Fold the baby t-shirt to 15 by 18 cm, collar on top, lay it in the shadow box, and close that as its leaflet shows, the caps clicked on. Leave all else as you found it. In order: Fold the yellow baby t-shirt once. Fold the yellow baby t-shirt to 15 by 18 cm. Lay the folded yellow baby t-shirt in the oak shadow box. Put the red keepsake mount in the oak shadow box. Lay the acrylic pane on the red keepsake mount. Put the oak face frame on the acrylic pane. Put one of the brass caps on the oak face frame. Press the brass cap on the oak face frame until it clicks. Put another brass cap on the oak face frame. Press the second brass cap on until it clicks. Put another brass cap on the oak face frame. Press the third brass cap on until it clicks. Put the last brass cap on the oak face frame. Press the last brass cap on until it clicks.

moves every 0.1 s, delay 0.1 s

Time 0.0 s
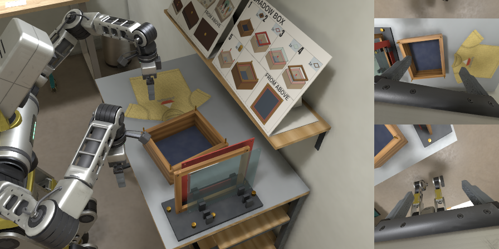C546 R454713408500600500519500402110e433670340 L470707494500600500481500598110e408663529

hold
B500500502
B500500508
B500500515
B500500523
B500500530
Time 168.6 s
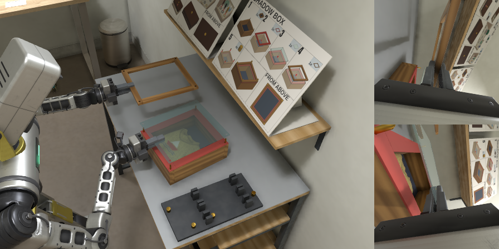C546 R481754476585500552500400501003e428766377 L447744542592500540500400500011e326749507

hold
hold
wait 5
R500500499
R500501499501499499500
R500502500
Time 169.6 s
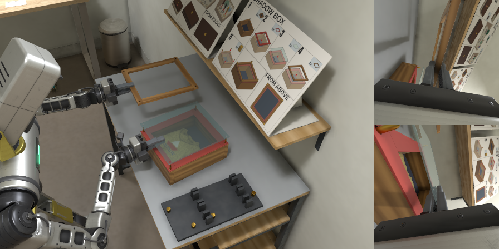C546 R481755476586500551500400500003e428766377 L447744542592500540500400500011e326749507

R500503501
R499504501
R499504500
R500503500
R500504500
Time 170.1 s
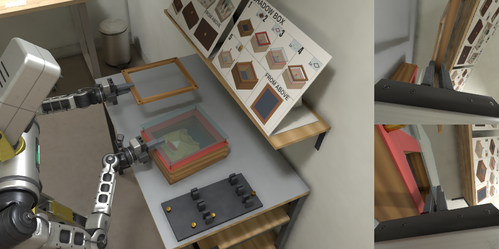C546 R481757476585500552500400500003e428766376 L447744542592500540500400500011e326749507

R500504500
R500503499
R500502499
R500503500
R500502500
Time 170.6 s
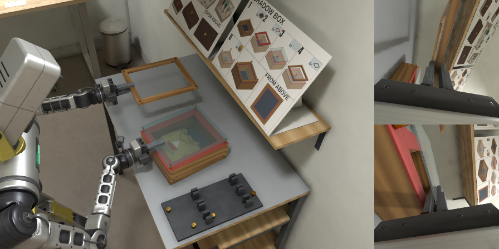C546 R481760476585500552500400500003e427767376 L447744542592500540500400500011e326749507

hold
hold
R500500500500500500500
hold
R500499500499500501500
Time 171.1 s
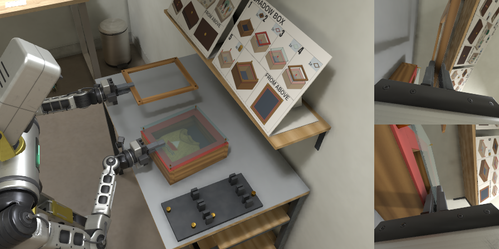C546 R481760476585501552501400500003e427767376 L447744542592500540500400500011e326749507

R500499499
R500499499500500501500
R500501500499500501510
R500500500499500501507
hold
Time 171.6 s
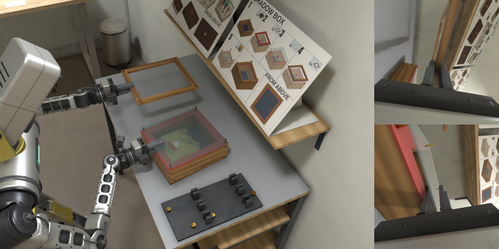C546 R481760476585505552504400503011e427766376 L447744542592500540500400500011e326749507

hold
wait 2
R499500500
R498500499
R497500498
R496500497
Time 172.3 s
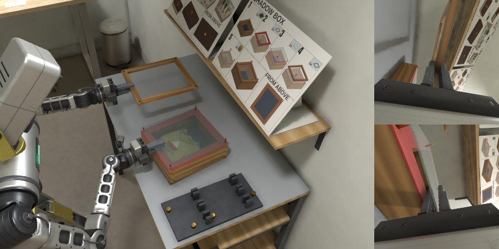C546 R481760476585505552504400503009e427767376 L447744542592500540500400500011e326749507

R494500497
R493500496
R493500496
R493500496
R493500496
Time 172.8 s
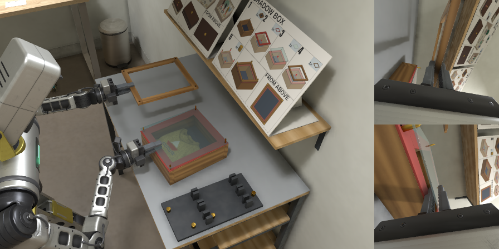C546 R477761474585505552504400502010e425768374 L447744542592500540500400500011e326749507

R494500496
R495500496
R495501497
R495501497
R495500497
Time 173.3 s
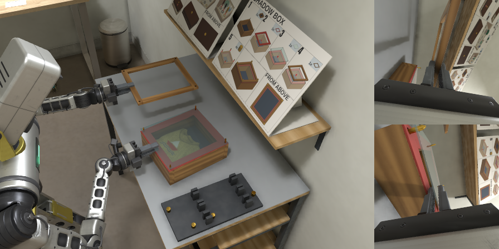C546 R475761472585505552504400503010e424769372 L447744542592500540500400500011e326749507

R494500496
R494500496
R495500497
R495500497
R495500496
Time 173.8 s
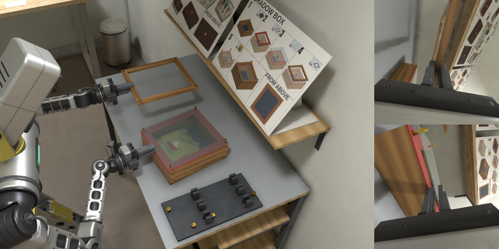C546 R472761471585505552504400503009e422770371 L447744542592500540500400500011e326749507

R494500496
R493500495
R490500494
R489500493
R492500495
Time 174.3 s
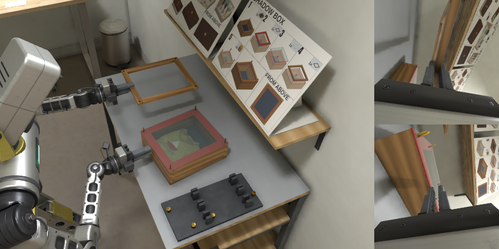C546 R467761468585505552504400502009e420772368 L447744542592500540500400500011e326749507

hold
hold
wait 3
R500498501500499499500
R500494504499497496500
R500489507498494493500
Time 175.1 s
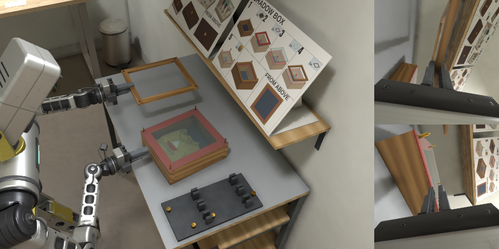C546 R466761468585504553502400503009e420772367 L447744542592500540500400500011e326749507

R499485510496492489500
R497480513495489485500
R494476516493487481500
R491473517492485477500e523489495
R487472518490483473500e525487493
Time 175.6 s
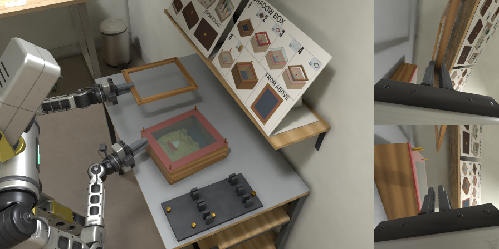C546 R465750475571488569473404511009e431767365 L447744542592500540500400500011e326749507

R483473517489482469500e529483492
R479475515488481465500e531479491
R475480512487480462500e532475490
R473486508486480460500e533472489
R473493502485479457500e532469488
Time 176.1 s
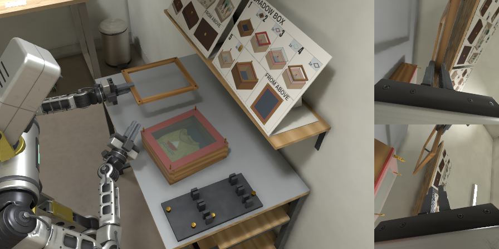C546 R453737483528475593418444510009e448755360 L447744542592500540500400500011e326749507

R474501496485479455500e531465486
R477508489484479454500e528461485
R483515481484478454500e525459484
R489519473484477454500e522458483
R498524466483478455500e518458482
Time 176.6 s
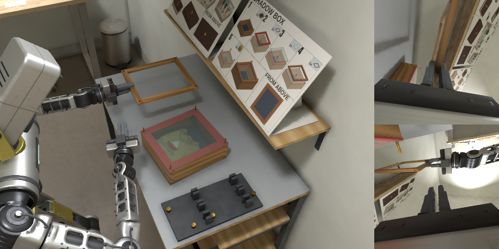C546 R441741477477505597406526476009e463733351 L447744542592500540500400500011e326749507

R508526460482478456500e514457482
R516523453482477459500e510457481
R523519448481477462500e507456481
R527515444481478465500e503459480
R531510441480479469500e500461482
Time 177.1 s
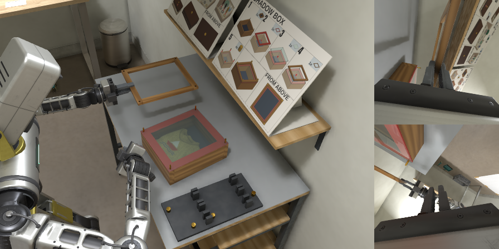C546 R449753452466561571466562430009e467710340 L447744542592500540500400500011e326749507

R533503440480481472500e497464483
R532497441480482476500e495468483
R529493443481484480500e493470484
R526490446482486483500e492473486
R523486450482488486500e492478486
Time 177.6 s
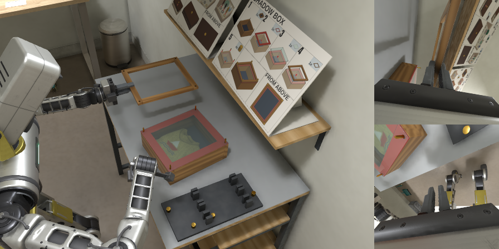C546 R465752419484593533518535408009e464692329 L447744542592500540500400500011e326749507

R519485455484490489500e492482488
R516486461486492491500e492485488
R512487468488494494500e494488493
R509489475491495496500e495490495
R506493482494496497500
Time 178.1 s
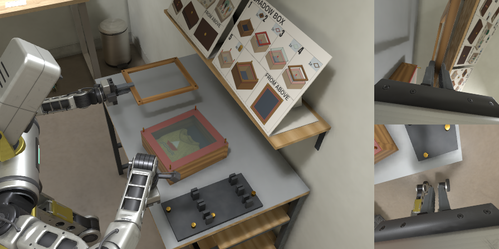C546 R474744397498600505537506407009e459684323 L447744542592500540500400500011e326749507

R503495489496498498500
R501498495
hold
hold
hold
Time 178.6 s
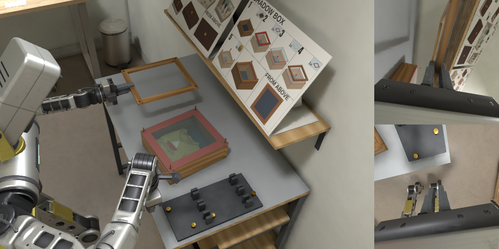C546 R475742393500600500540500408009e459684322 L447744542592500540500400500011e326749507

hold
hold
R500500501
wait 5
Le499497503
L501500499
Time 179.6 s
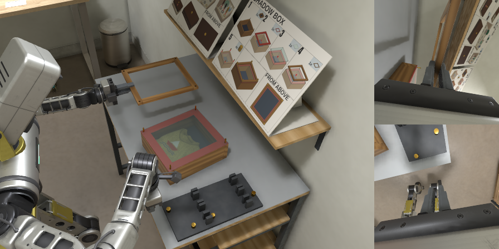C546 R475743393500600500540500408009e459684323 L447744542592500540500400500011e326748508

L503500494
L506499489501499499500
L509499482e508507499
L512500477500499499500e511509499
L513501475e513513496
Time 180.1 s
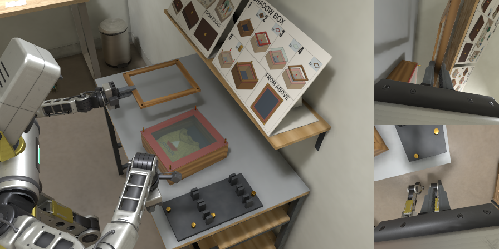C546 R475742393500600500540500408009e459684323 L451744534591500542500400500011e329751507

L513501475e514515493
L512502476501500499500e514516491
L511502476501499499500e515516489
L511502475500499500500e516516488
L512501475500499500500
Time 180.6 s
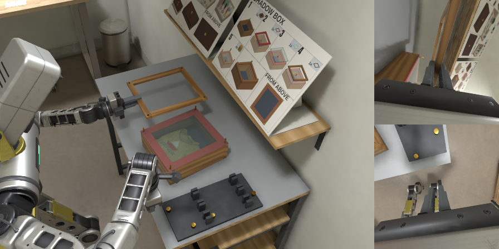C546 R475742393500600500540500408009e459684323 L457746521590500544500400500011e337760503

L512501475
L511502475500500499500
L511502475500499499500
L511502475
L510502475501499499500
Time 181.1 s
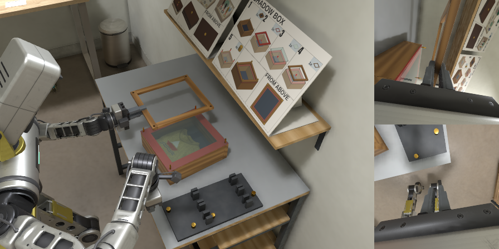C546 R475743393500600500540500408009e459684323 L463747507589500546500400500011e346768493

L510502474
L509502474500499500500
L509502474500499500500
L509502474500499499500
L509502473500499499500
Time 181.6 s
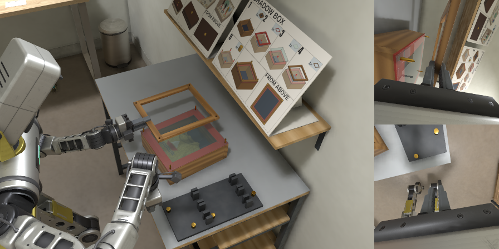C546 R475743393500600500540500408009e459684323 L468748492588500548500400500011e354774480

L509503474500498499500e513506478
L509504475
L509505476500499500500
L510505477501499500500
L510505480
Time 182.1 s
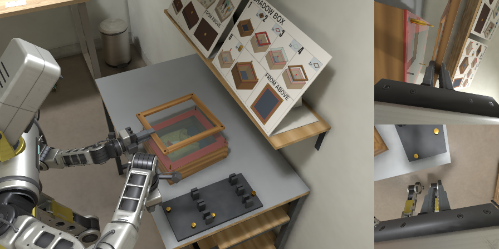C546 R475743393500600500540500408009e459684323 L473751478586500551500400500011e361777468

L509505484500500499500e510500495
L507504490e509500500
L504504494e505500500
L502503497e502500499
Le501499500
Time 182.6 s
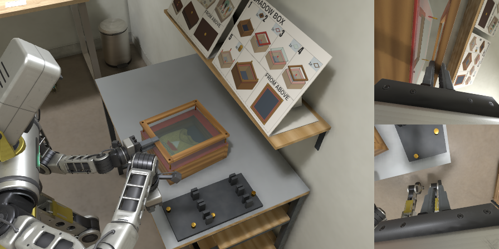C546 R475743393500600500540500408009e459684323 L476753473586500551500400500011e364777466

hold
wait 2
L500501500501499500500
L500502501
L500502501
L500503501500500499500
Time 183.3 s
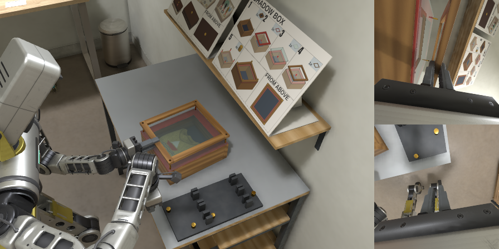C546 R475743393500600500540500408009e459684323 L476754473586500552500400500011e364777466

L500503500
L500503500
L499502500
L499501500
L500500500
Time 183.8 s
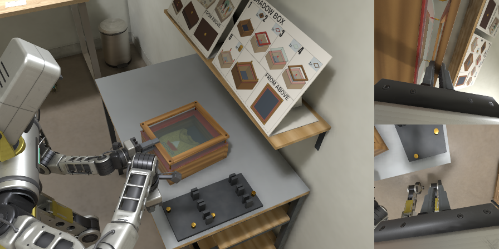C546 R475743393500600500540500408009e459684323 L476756473586500552500400500011e363777466

L500500500501499499500
hold
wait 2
L500500500
hold
L501501500
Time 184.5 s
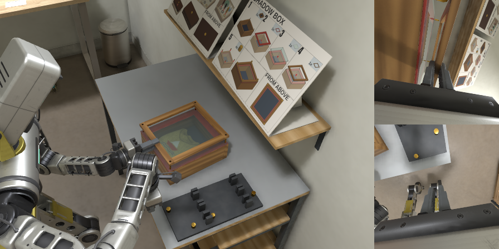C546 R475743393500600500540500408009e459684323 L476756473585500553500400500011e364777466

L501502500500501500500
L500502500
L499502500
L500502500
L500503500
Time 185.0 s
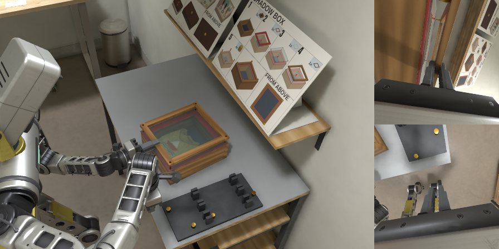C546 R475743393500600500540500408009e459684323 L476757473586500552500400500011e363777466

L500502500
L500502500
L500502500
L500502500
hold
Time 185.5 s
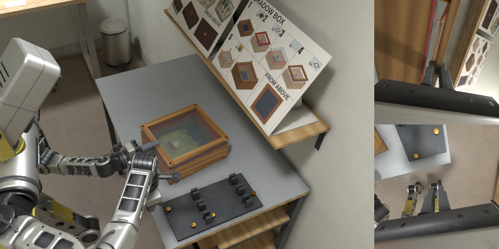C546 R475743393500600500540500408009e459684323 L476759473586500552500400500011e363777466

L500500500
hold
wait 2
L500499501500500500500
L500499501499500501500e503500504
Le504500507
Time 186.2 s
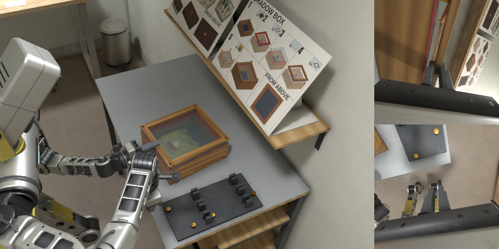C546 R475743393500600500540500408009e459684323 L476759473586502552501400501011e363777467

L500499500500500501500
L500500500499500501510
L500499500499500500508
L500500500500500500500
hold
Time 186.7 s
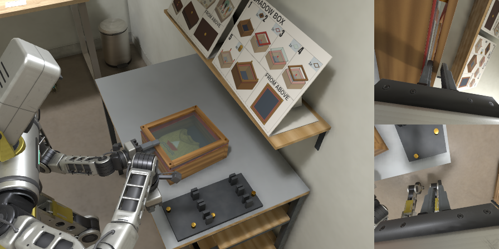C546 R475742393500600500540500408009e459684323 L476759473586504552503400502019e364777467

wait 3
L499499499
L498499498
L496500497
L495500497
L495500497e497499504
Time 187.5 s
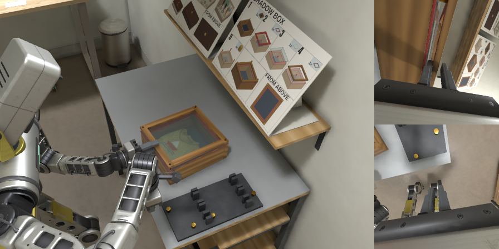C546 R475743393500600500540500408009e459684323 L475759472586504552503400502019e362777467

L494500496e498499507
L494499496e498499504
L494500496e496500501
L494500497e497500503
L494500497e498499506
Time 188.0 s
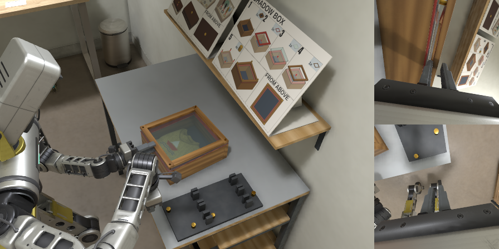C546 R475743393500600500540500408009e459684323 L472759470586504552503400502019e361777469

L493499496e498499507
L492500495e497499506
L490500493e495499503
L489500493e496499505
L493500496e498500505
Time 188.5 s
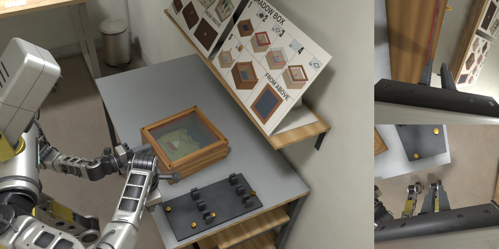C546 R475742393500600500540500408009e459684323 L467759468586504552503400502019e359776473

Le500500502
hold
hold
R501502505500500500503 L498500503500503500500
R503504511500500500505 L496498508500507500497
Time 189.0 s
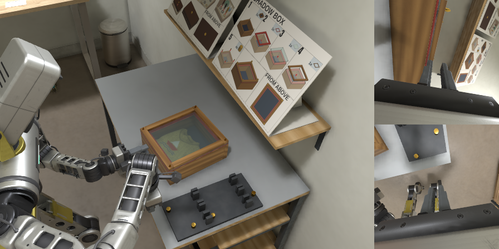C546 R475743394500600500540500408010e459684324 L466759467586504550503400502019e358776475

R505506517 L493497513500511500500
R506508521500500500504 L491496516500514500500
R506509522 L490494518500515500500
R506510521500500499503 L489494519500515500496
R506511518 L488494520500516500500
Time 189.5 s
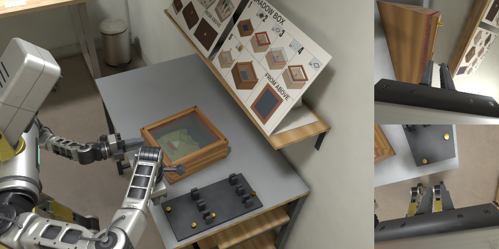C546 R478747405500600500540500408021e464685334 L461756477596504527504400501012e347766498

R506512517500500500503 L487494521500516500500
R505513515 L487494522500515499500
R505513513500500500504 L487494523500515499497
R506514510 L486493523500515500500e475457521
R506514508 L487493522500515500500e471476500
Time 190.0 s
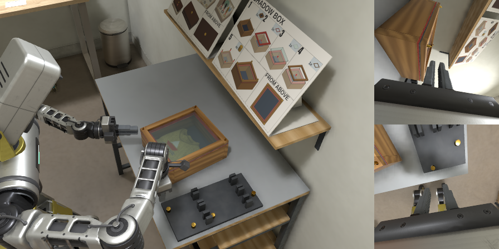C546 R482754412500600500540500408028e467689343 L454753489600503497503400500009e333741518

R505513506 L488494522500514500500e469510471
R504512504 L487497523500512500500e476533453
R504513503500500500504 L485495524500512500500e489533458
R504516502 L483496527501514501503e500521476
R505518502 L482494529500516500503
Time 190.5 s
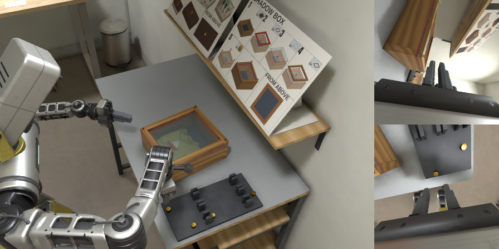C546 R484762415500600500540500408032e468693346 L446750503596504471504400499012e323751502

R505520502 L481493530500516499496
R504520502500500500503 L482493529500515499495
R503518502 L484493526500513500500
R502514501e501505504 L487495521500510500500
R502510500e500501501 L491497515500507500500
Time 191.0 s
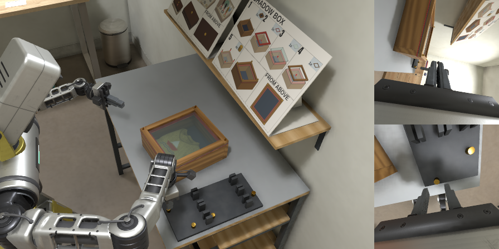C546 R486772415499600499540500408035e469698349 L437747518585503448503400498004e328749509

R501506500 L494498509500505500500
hold
hold
hold
hold
R501503500
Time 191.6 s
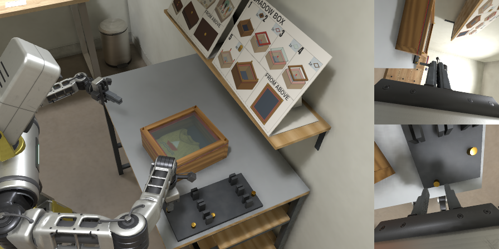C546 R486774415500600500540500408035e469698349 L435746520583503444503400498004e330748511

R501506500500500500496
R500510500
R500512500500500500496
R500513500
R500512500
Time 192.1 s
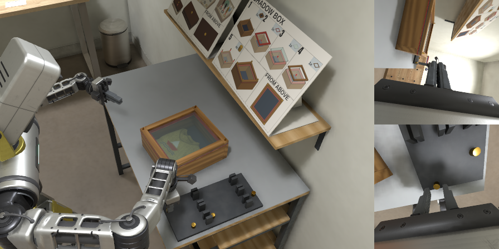C546 R487778415500600500540500408028e469701350 L435747520583503445503400498004e330748511

R500511500
R500510500
R500507500
R500504500501500500497
hold
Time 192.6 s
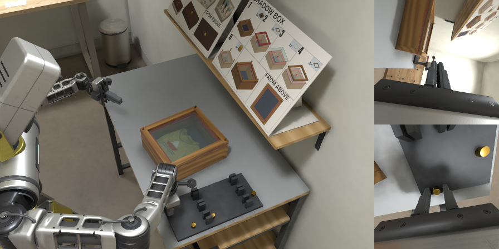C546 R487783416500600500540500408028e469703350 L435747520583503445503400498004e330748511

hold
hold
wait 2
R500500500500500500475
hold
hold
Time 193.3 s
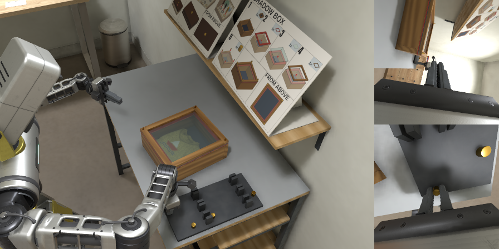C546 R487784416500600500540501408015e469703350 L435747520583503445503400498004e330748511

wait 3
R500493500
R500484500
R500476500
R500471501
R500469504
